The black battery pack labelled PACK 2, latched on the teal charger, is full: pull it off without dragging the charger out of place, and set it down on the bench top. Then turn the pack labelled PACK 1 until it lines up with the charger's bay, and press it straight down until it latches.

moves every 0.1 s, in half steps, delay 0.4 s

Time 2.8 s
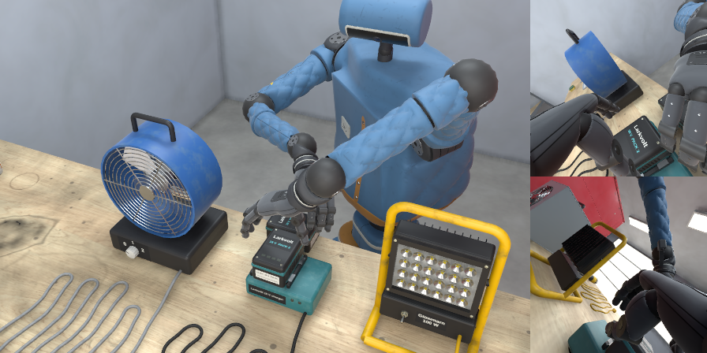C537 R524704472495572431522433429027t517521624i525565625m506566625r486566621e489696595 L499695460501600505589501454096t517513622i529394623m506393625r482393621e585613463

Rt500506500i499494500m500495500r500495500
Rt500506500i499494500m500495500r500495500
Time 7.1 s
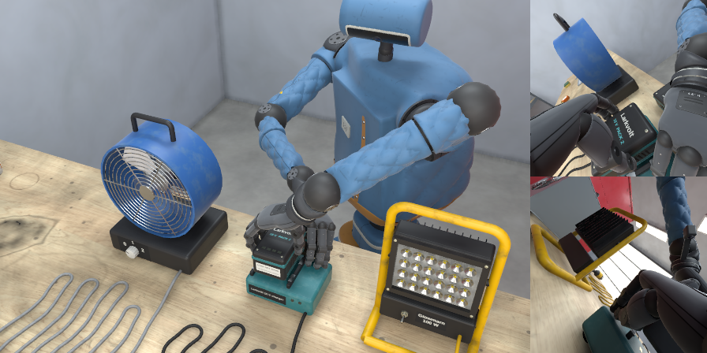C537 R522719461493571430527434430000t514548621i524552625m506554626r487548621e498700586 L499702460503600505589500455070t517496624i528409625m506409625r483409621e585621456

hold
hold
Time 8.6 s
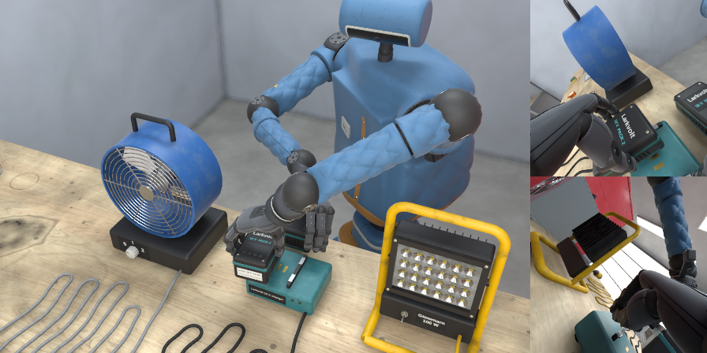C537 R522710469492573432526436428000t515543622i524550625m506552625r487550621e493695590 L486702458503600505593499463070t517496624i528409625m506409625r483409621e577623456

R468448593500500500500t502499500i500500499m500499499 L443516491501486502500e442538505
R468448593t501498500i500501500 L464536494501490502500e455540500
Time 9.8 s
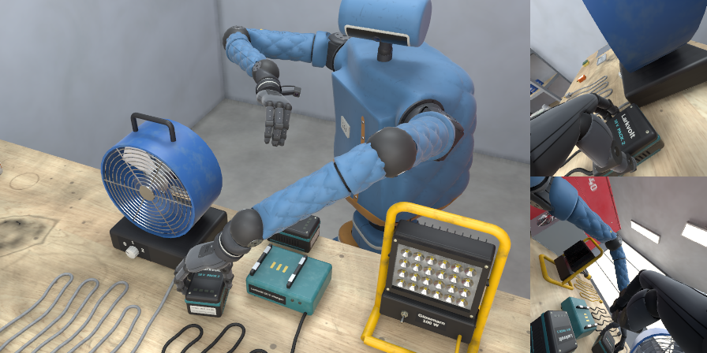C537 R501678527491573432526436428000t515542622i524550625m506552625r487551621e475666648 L460722452501600506598500481070t517496624i528409625m506409625r483409621e552641455

Ri500503500 L504500502
L501494502500500500500
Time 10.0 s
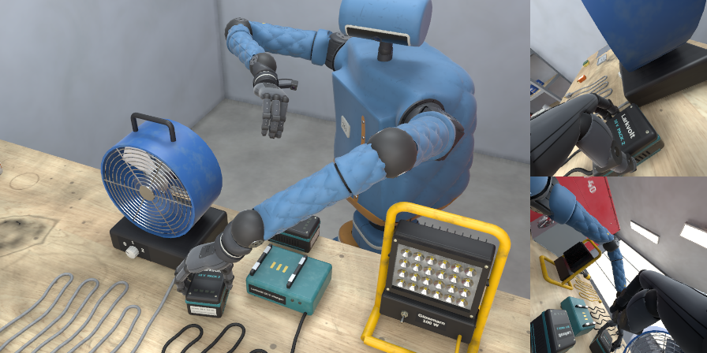C537 R499676530491573432526436428000t515541622i524550625m506552625r487551621e476662654 L460722452501600506598500481070t517496624i528410625m506409625r483409621e552642455

Rm500499499
hold
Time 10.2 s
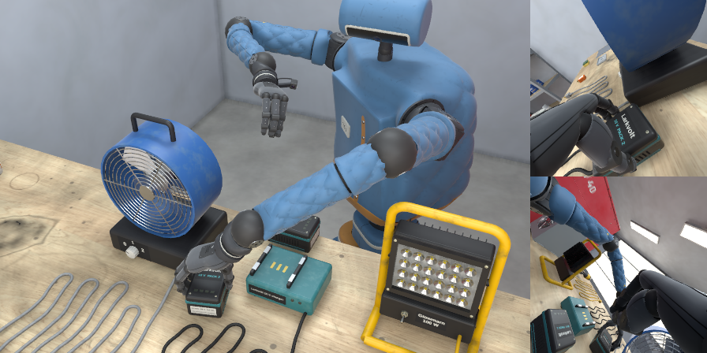C537 R499676530492573432526436427000t514541622i524549624m506552625r487551621e477661654 L460722452501600506598500481070t517496624i528410625m506409624r483409621e552642455

Rt500500499i500503500m500499499
L502492503
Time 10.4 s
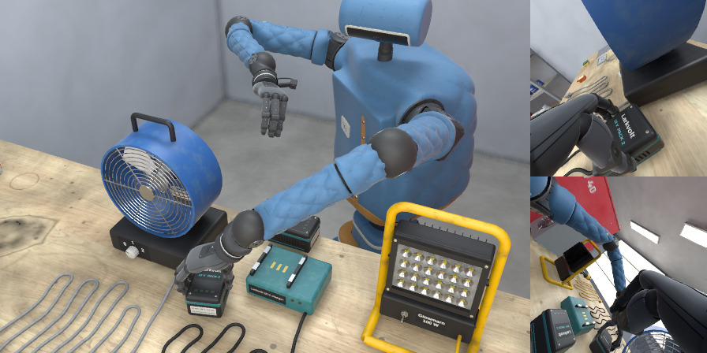C537 R499676530492573432526436427000t514541622i524549624m506551625r487551621e477661655 L460722452501600506598500481070t517496624i528410625m506409624r483409621e552642455

hold
Rt501500500i500504500m500499500
hold
Ri501506502 Lt503467496i499519499
Rt500494502i501512503m500506502r499507502 L502498503t501484500i499509501m500505500r500502500
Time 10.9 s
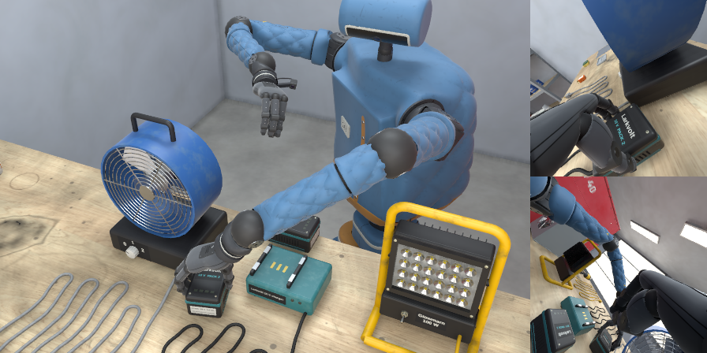C537 R499676530492573433526436427000t514540621i524549624m506551624r487551621e477661655 L460722452501600506598500481070t517496624i528410625m506409624r483409621e552642455

Rt499474504i502525504m500524504r498527504 L504502502t500501500i500499500m500499500r500499500
Rt500453502i504545500m500544503r496542503 L504502502
Rt501456499i504546496m500542499r496542499 Lt500501500i500498500m500498500r500498500
Rt502470496 Lt500501500i500498500m500498500r500498500
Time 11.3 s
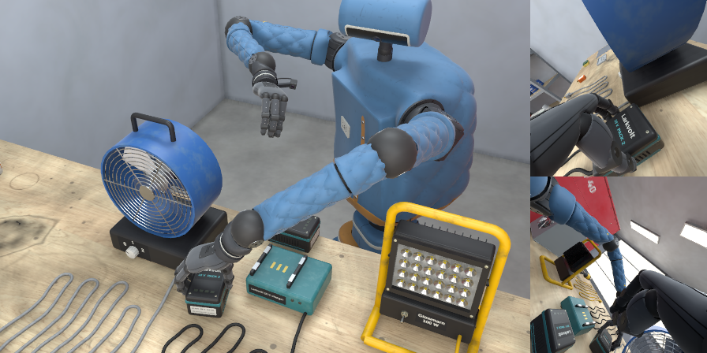C537 R499676530492573433526436427000t514540621i524550625m506551624r487551621e477661654 L460722452501600506598500481070t517496624i528410625m506409624r483409621e552642455

Ri502516496m500516497r499513497 Lt500502500i500497500m500497500r500496500
Rm500508498r499507498 Lt500509500i501493500m500492500r499492500
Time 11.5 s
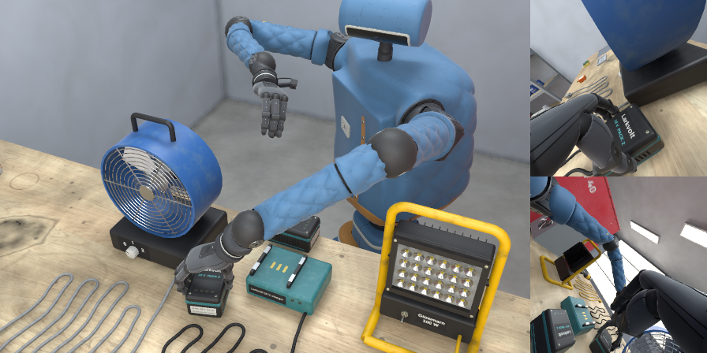C537 R499676530492573433526436427010t514533623i525559627m506558627r486560624e477661654 L460722452500600506598501481072t517497624i528409625m506409625r483408621e552642455

Rt501499500i500505499 Lt500512498i501490499m500488500r499489500
Lm500491500
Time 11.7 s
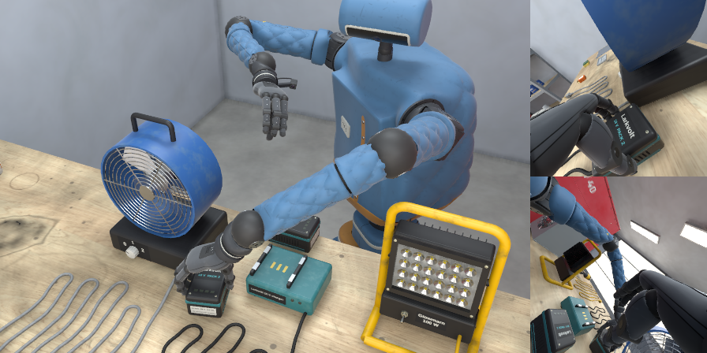C537 R499676530492573433526436427074t515500625i527591628m506589628r484590625e477661654 L460722452501600506598501481075t517498624i528407625m506407624r483408621e552642455

Rr500501499
Li500498500
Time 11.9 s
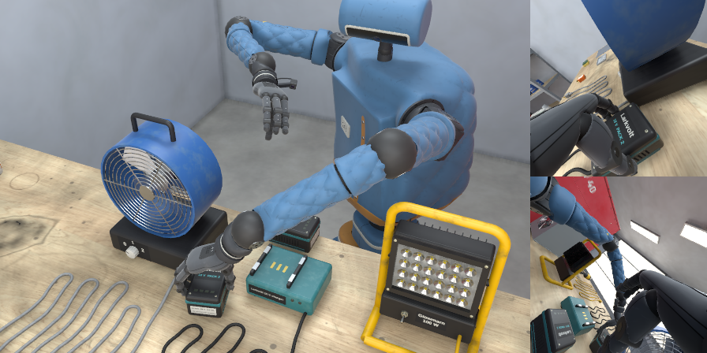C537 R499676530492573433526436427095t516489622i529601625m506600626r483601623e477661654 L460722452501600506598500481077t516499624i528406625m506406625r483406621e552642455

Rt500501500i500499500
hold
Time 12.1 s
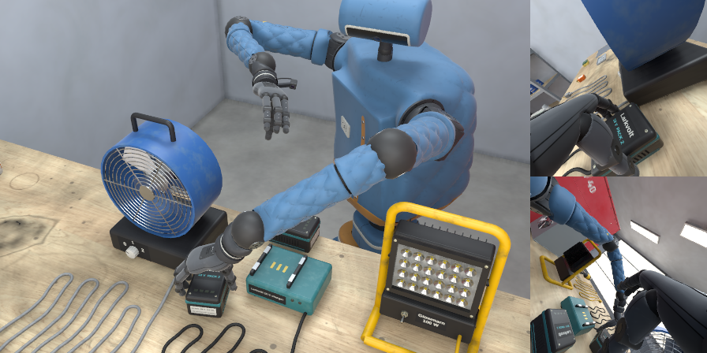C537 R499676530492573433526436427096t516487622i529605624m506605625r482605622e477661654 L460723452501600506598500481091t516507624i529400625m506399625r483399621e552642455

hold
hold
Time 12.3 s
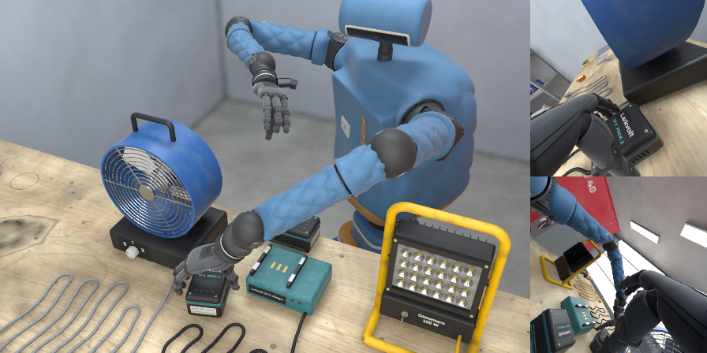C537 R499676530492573433526436427096t516487622i529605623m506605625r482605621e477661654 L460723452501600506598500481096t516510622i529396624m506395625r482395621e552642455

hold
hold
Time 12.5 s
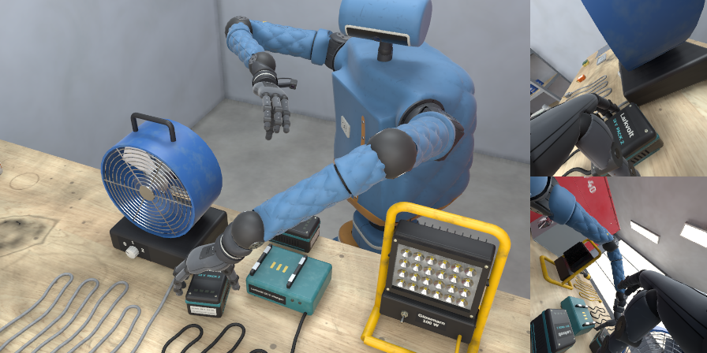C537 R499676530492573433526436427096t517488622i529605623m506605625r482605621e477661654 L460723452501600506598500481096t516511622i529395624m506395625r482395621e552642455

hold
hold
L501498502
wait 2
L504482502
L504460502
L521448511491506501500
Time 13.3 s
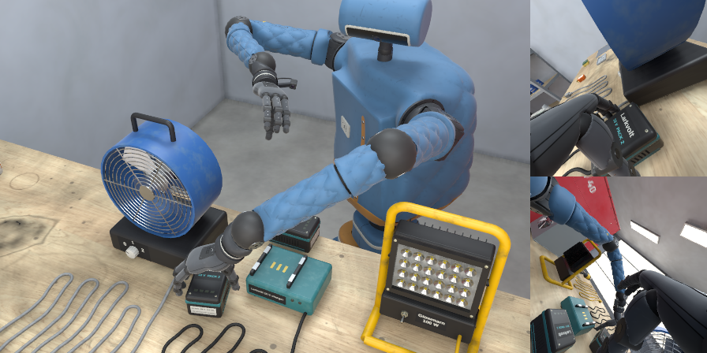C537 R499676530492573433526436427096t517489622i529604624m506605625r482605621e477661654 L460723452501600506598500481096t516511622i529395624m506395625r482395621e552642455

L550450523480518503500
L577448537471532502500
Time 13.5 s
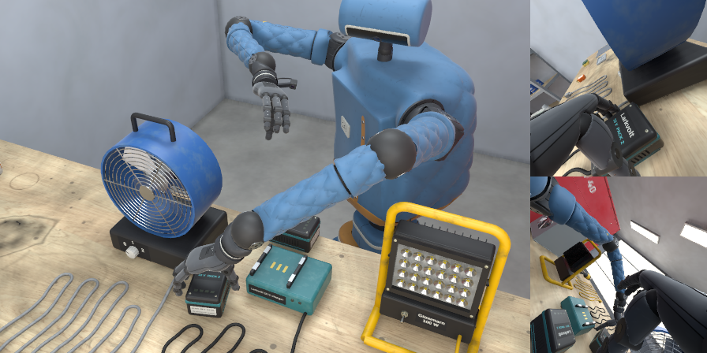C537 R499676530492573433526436427096t517489622i529604624m506605625r482605621e477661654 L460722452501600506598500481096t516511622i529395624m506395625r482395621e552642455

L593446548465546501500e571436508
L592452553465554496500e573458499
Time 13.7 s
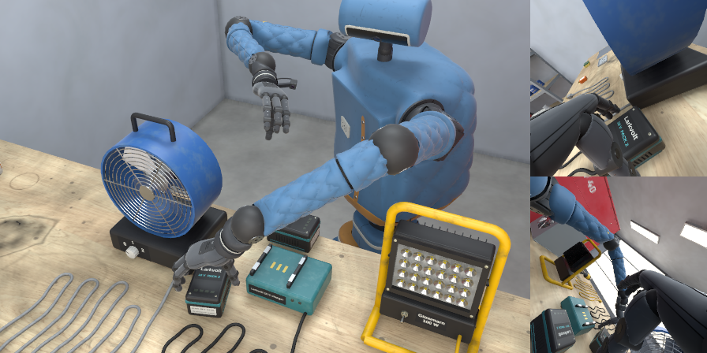C537 R499676530492573433526436427096t517489622i529604624m506605625r482605621e477661654 L461718452501600505598500481096t516511622i529395624m506395625r482395621e553640455

L587462552467558492500e561480492
L576472554471560487500e545492493
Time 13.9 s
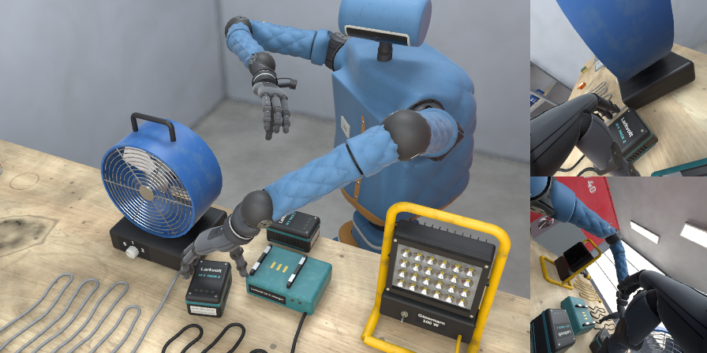C537 R499676530492573433526436427096t517489622i529604624m506605625r482605621e477661654 L467712455500600496596499472096t516511622i529395624m506395625r482395621e558633456

L567480555476562484500e528506488
L558488556483562480500e508518483
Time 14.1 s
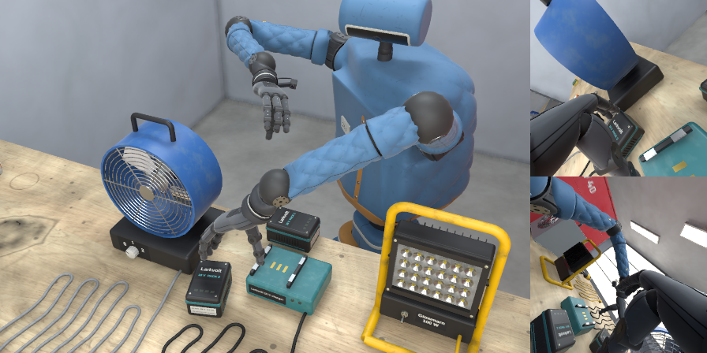C537 R499676530492573432526436428096t517489622i529604624m506605625r482605621e477660655 L478706460497598482589494455096t516511622i529395624m506395625r482395621e566625457

L552494553488562477500e490518487
L546504554493562474500
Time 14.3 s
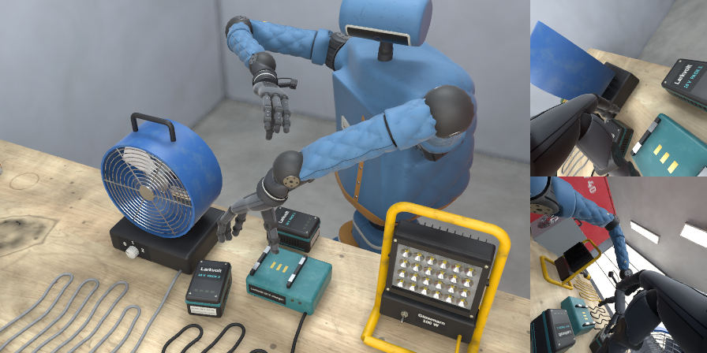C537 R499676530492573432526436427096t517489622i529604624m506605625r482605621e477661655 L487703466495596471576485437096t516511622i529395624m506395625r482395621e574622457

L538510554499560472500
L531514554507558470500
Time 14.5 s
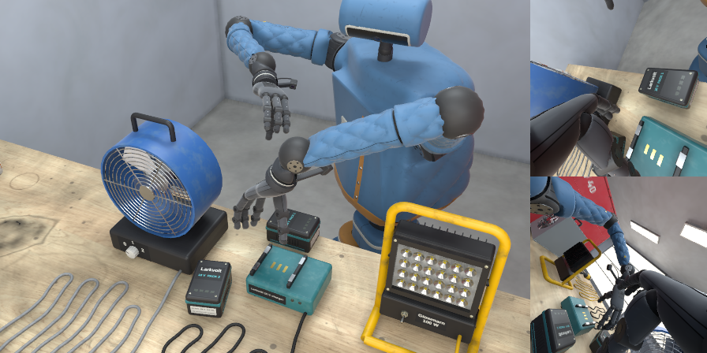C537 R499676530492573433526436427096t517489622i529604624m506605625r482605621e477661654 L493701472493593465558475423096t516511622i529395624m506395625r482395621e579622456

L526518552515556467500e433532502
L523524552521554466500e426554494
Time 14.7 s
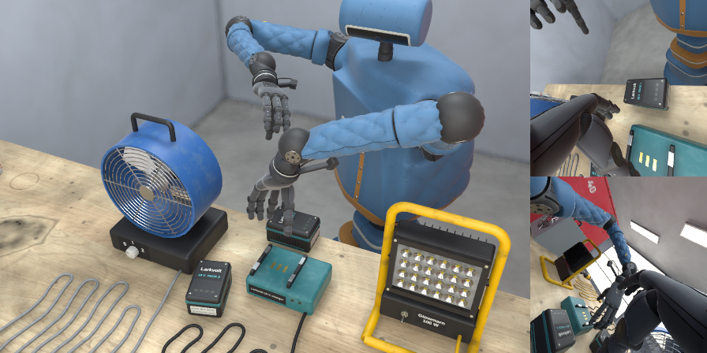C537 R499676530492573433526436427096t517489622i529604624m506605625r482605621e477661654 L499701477492592462536467413096t516511622i529395624m506395625r482395621e579624454

L519528549526548462500e420558500
L515526543528540466500
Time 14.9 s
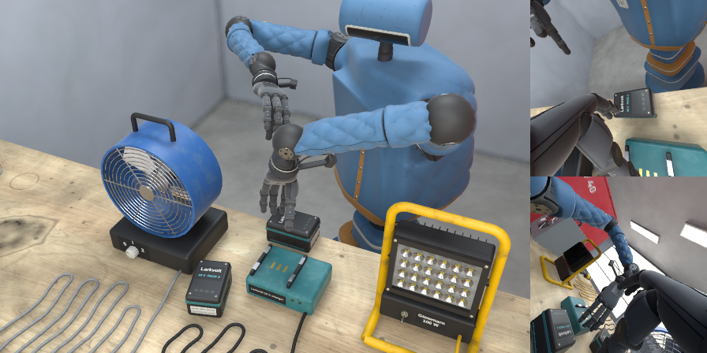C537 R499676530492573433526436427096t517489622i529604624m506605625r482605621e477661654 L503703483494593464511465407096t516511622i529395624m506395625r482395621e575625455

L511522536527530471500
L507520522519518481500
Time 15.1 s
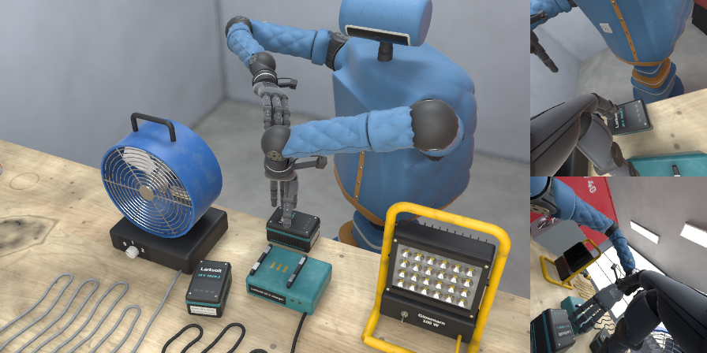C537 R499676530492573433526436427096t517489622i529604624m506605625r482605621e477661654 L505705489499596471487471405096t516511622i529395624m506395625r482395621e568628455

L504518510
L502512503501502497500
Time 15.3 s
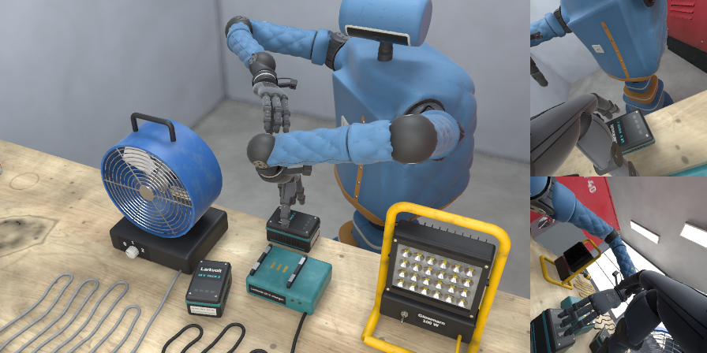C537 R499676530492573433526436427096t517489622i529604624m506605625r482605621e477660654 L507709494509598481467485407096t516511622i529395624m506395625r482395621e560634454

L503504501
hold
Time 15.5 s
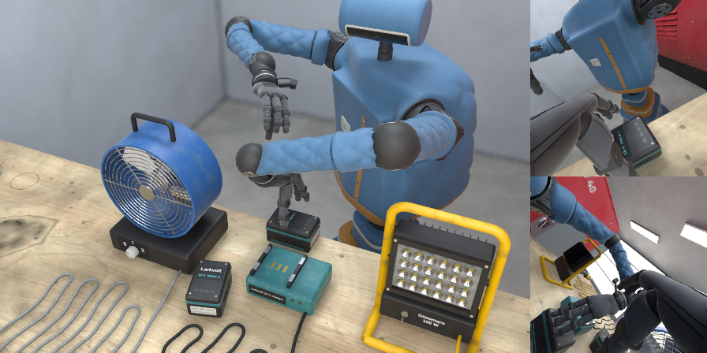C537 R499676530492573433526436427096t517489622i529604624m506605625r482605621e477661654 L508711498517598489456497410096t516511622i529395624m506395625r482395621e553639456

hold
hold
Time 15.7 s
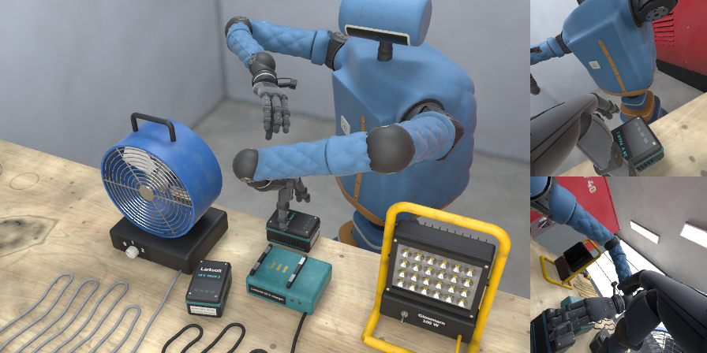C537 R499676530492573433526436427096t517489622i529604624m506605625r482605621e477661654 L509713499518598490455500411096t516511622i529395624m506395625r482395621e551641456

hold
hold
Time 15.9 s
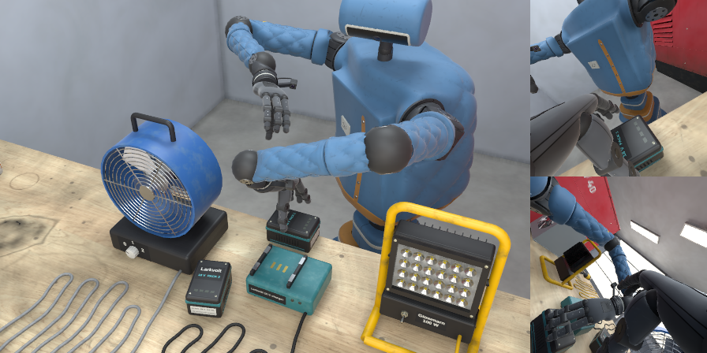C537 R499676530492573433526436427096t517489622i529604624m506605625r482605621e477661655 L509714499519598490454500411096t516511622i529395624m506395625r482395621e550641457

R504498500
hold
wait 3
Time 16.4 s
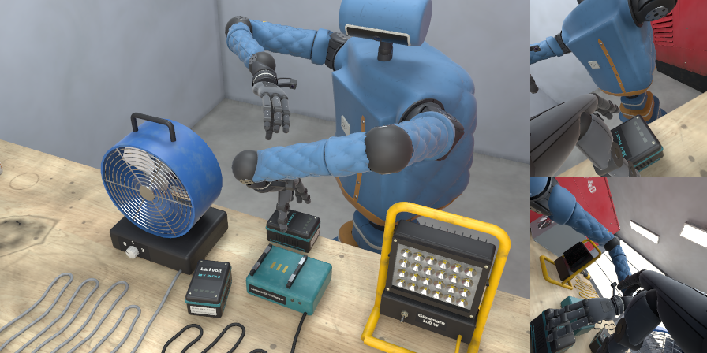C537 R499676530492573433526436427096t517489622i529604624m506605625r482605621e477661655 L509714498519598490455500411096t516511622i529395624m506395625r482395621e550641456

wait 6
L501500502t500499501r500501500
L503514501501500502500t500489502i500505501m500505500r501506500
L502530499
L502538499t500492501i500505501m500505500r500505500
L503538501t500496500i500505500m500505500r501506500
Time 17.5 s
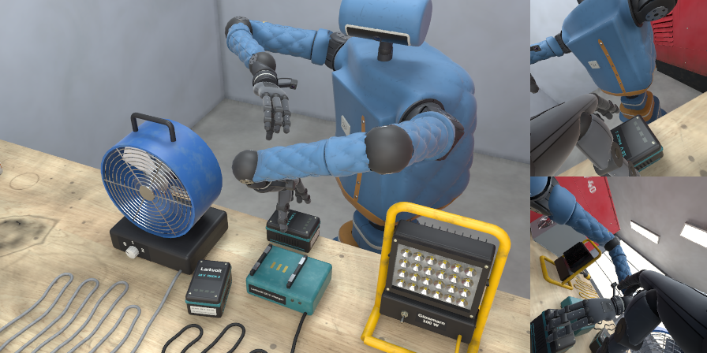C537 R499676530492573433526436427096t517489622i529604624m506605625r482605621e477661654 L509714498519598490455500411096t516511622i529395624m506395625r482395621e550641456

L503524501t500497500m500505500
R503498501 L501510502i500503500m500505500r501506500
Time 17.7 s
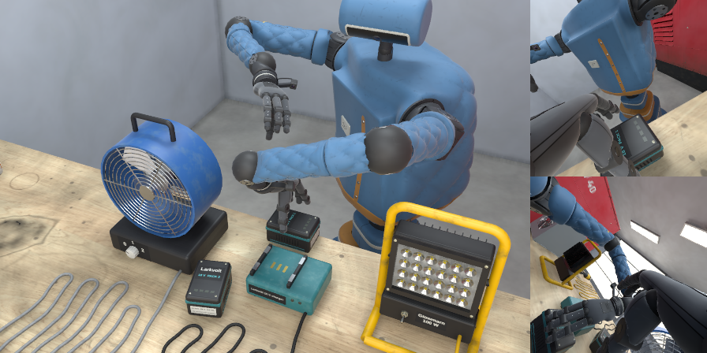C537 R499676530492573432526436427096t517489622i529604624m506605625r482605621e477661654 L509715498518598490455500411096t516509623i529396624m506396625r482397621e550642456

L501502502t500496500i500504500m500505500r501506500
Lt500496500m500505500r501506500
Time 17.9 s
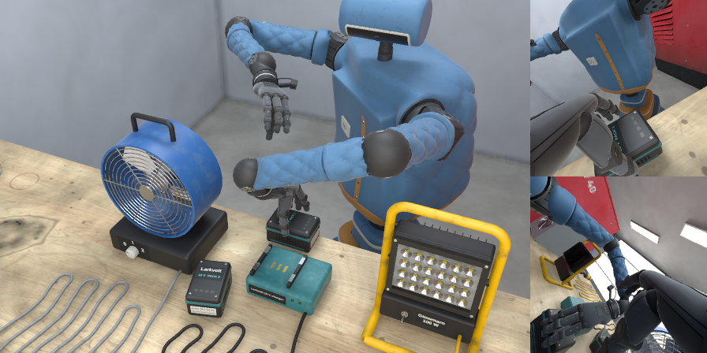C537 R500676530492573433526436427096t517489622i529604624m506605625r482605621e477661654 L509720498518598491455500411085t517501624i528400625m506400625r483401621e549643456

Lt500501500i500504500m500505500r500501500
Li500504500m500505500
